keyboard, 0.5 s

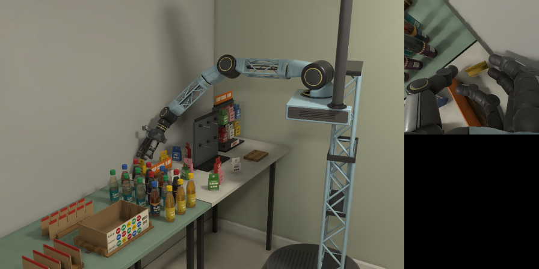R -330 992 2595, -49 76 -43, -32 30 90, 62, tips 0 -41 176, 30 42 178, 0 45 178, -30 -21 156. Base. Camera 1901, 0 31 95, 100 0 0

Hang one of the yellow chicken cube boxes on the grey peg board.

> f50 ring 0 -3 -7
